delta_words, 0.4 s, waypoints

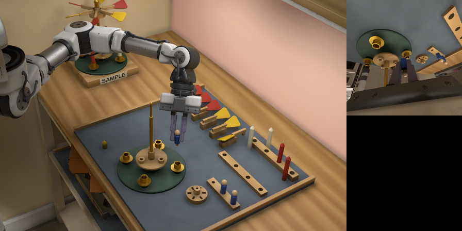R 30 866 1045, -8 85 -52, 99 -1 -16, 15. Base. Camera 973, 1 60 80, 100 -2 0

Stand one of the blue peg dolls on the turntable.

R left 69 up 3 away 3 cw 3 tipleft 1 close 15 B500500500
